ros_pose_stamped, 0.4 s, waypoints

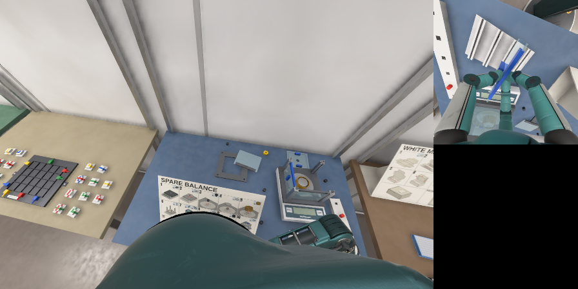R 36 -405 138, 0 -1 -100, 66 75 -1, 1, tips 0 -14 152, 5 3 151, -6 3 150. Base. Camera 100 -23 875, 56 -18 -81, -30 -95 0
pose: {position: {x: 0.0362, y: -0.4049, z: 0.1379}, orientation: {x: 0.351, y: 0.936, z: -0.004, w: 0.003}}
gripper: {position: 0.0013}
thumb: {thumb_x: 0.0000, thumb_y: -0.0141, thumb_z: 0.1523}
index: {index_x: 0.0054, index_y: 0.0031, index_z: 0.1514}
middle: {middle_x: -0.0056, middle_y: 0.0033, middle_z: 0.1501}
base: {forward: 0.0000, left: 0.0000, turn_left: 0.000}

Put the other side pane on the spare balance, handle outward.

pose: {position: {x: 0.1138, y: -0.4394, z: 0.2570}, orientation: {x: 0.276, y: 0.961, z: 0.000, w: 0.003}}
gripper: {position: 0.0280}
thumb: {thumb_x: 0.0000, thumb_y: 0.0141, thumb_z: 0.1347}
index: {index_x: -0.0236, index_y: -0.0139, index_z: 0.1244}
middle: {middle_x: 0.0223, middle_y: -0.0132, middle_z: 0.1246}
base: {forward: 0.0001, left: 0.0000, turn_left: 0.000}
